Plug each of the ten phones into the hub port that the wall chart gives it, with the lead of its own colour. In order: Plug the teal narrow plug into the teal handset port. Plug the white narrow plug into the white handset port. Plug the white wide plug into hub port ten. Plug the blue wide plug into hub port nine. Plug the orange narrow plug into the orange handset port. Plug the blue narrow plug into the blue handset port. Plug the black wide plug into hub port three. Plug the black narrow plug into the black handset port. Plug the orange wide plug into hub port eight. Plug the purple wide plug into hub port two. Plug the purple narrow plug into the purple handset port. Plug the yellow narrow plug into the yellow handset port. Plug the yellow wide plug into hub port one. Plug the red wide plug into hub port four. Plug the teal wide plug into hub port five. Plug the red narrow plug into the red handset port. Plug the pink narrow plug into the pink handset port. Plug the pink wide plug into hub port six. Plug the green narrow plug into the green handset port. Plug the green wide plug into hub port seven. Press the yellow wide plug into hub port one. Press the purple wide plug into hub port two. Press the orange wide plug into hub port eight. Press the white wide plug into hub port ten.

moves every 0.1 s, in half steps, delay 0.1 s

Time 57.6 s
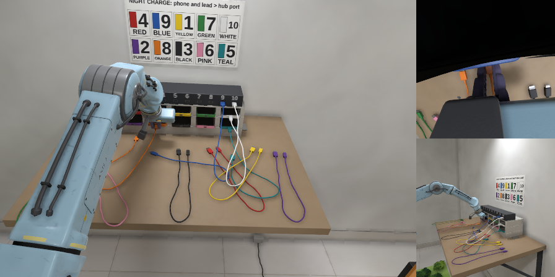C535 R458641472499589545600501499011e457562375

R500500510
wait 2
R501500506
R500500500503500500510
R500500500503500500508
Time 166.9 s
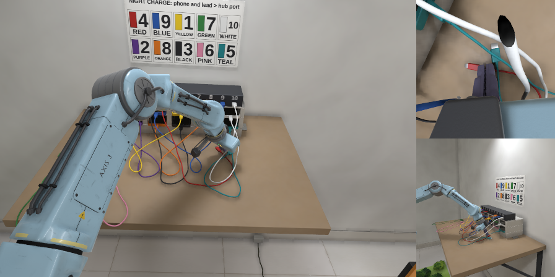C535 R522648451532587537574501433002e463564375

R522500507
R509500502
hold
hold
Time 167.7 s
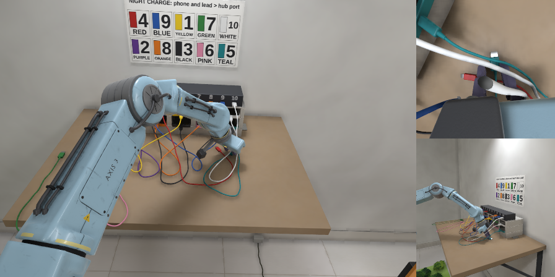C535 R526650452533587537574501433023e467567375

hold
R500504503502500501477
hold
hold
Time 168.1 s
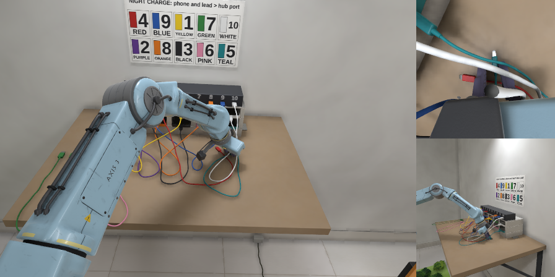C535 R526652452533587538574501433018e467569376

hold
R500502500
hold
hold
hold
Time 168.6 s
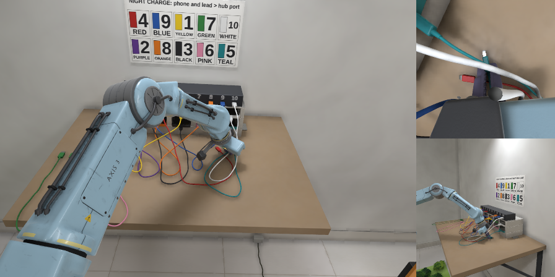C535 R526652452533587538574501433007e467568376

R500500500500500500514
R502498501
R498490506
R491484508
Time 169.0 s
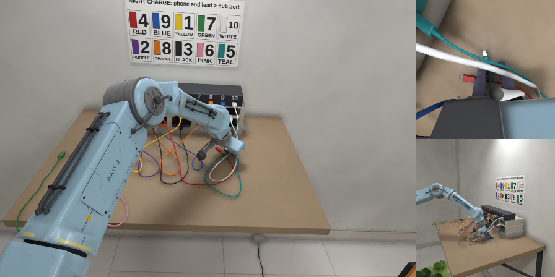C535 R526652453533587538574501433021e467568376

R487486510
R490492510
R490494510
R490494510
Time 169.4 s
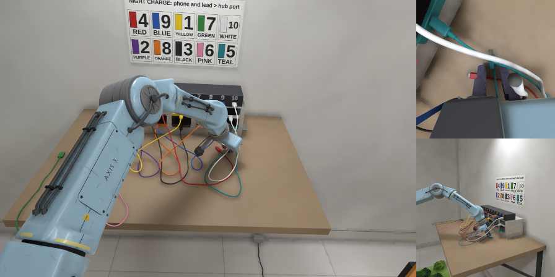C535 R524649455533587538574501433021e466568376

R491494508
R492494504499500502507
R489484494
R488474486
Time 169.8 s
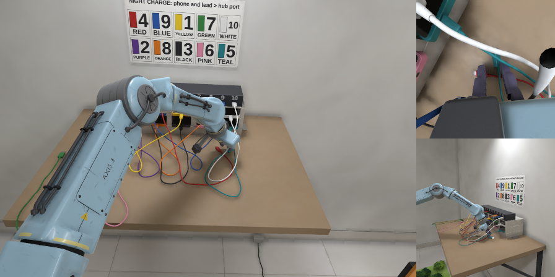C535 R522647456532587537574502433028e464568376

R493480490
R498494496
hold
hold
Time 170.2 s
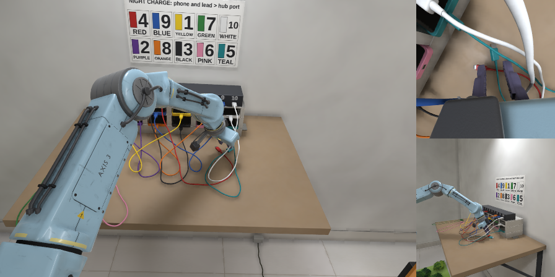C535 R521644454532587537574502433028e463564375

hold
hold
hold
hold
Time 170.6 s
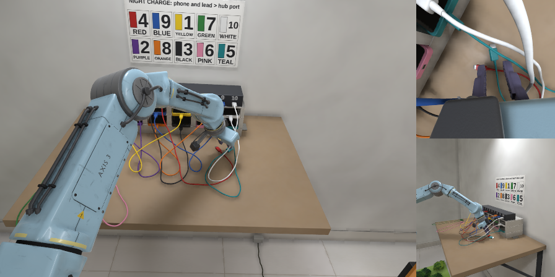C535 R521644454532587537574502433028e463564375

hold
hold
hold
hold
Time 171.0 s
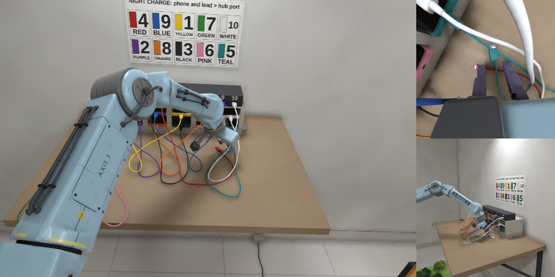C535 R521644454532587537574502433028e463564375

hold
hold
hold
hold
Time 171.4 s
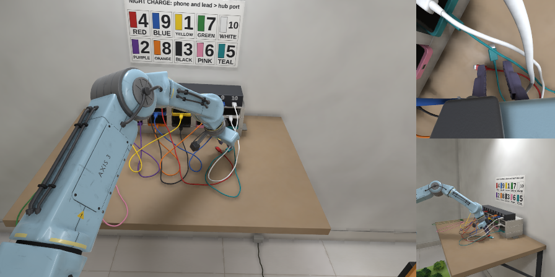C535 R521644454532587537574502433028e463564375

hold
hold
hold
hold
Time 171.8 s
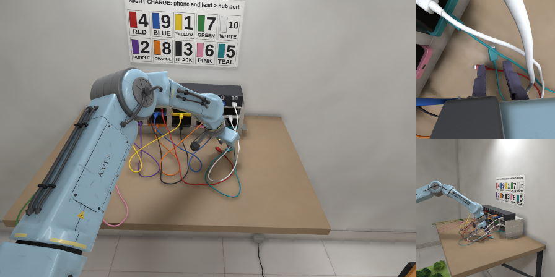C535 R521644454532587537574502433028e463564375

hold
hold
hold
hold
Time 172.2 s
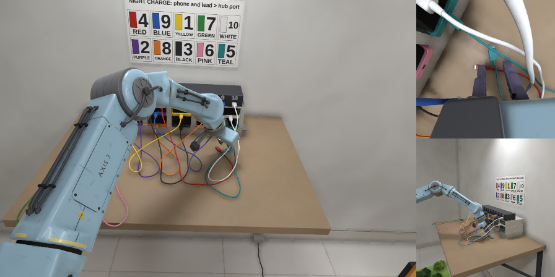C535 R521644454532587537574502433028e463564375

R500482500500500500497
R500462500502500501500
R500430500503500502500
R500410500505500504500
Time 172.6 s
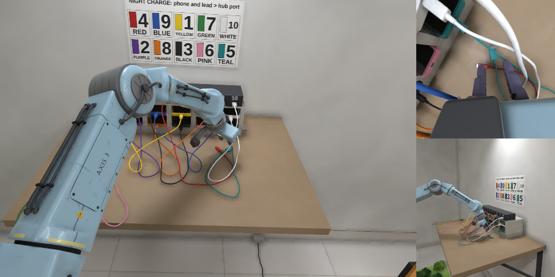C535 R520640454532587538574502433028e462562374

R500394500506500505500
R500398497505500506500
R496414482504500505500e492448468
R493434460505500506500
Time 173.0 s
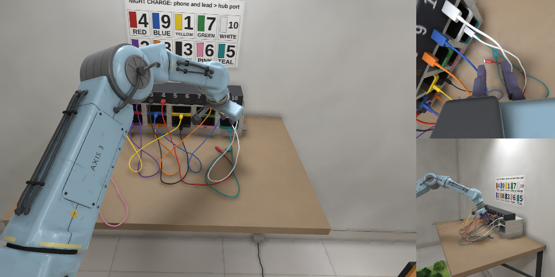C535 R520617453528586542574508433025e463551368

R486460433508502509500
R486480411513502513500
R482490403515500517500
R482492408517500518500
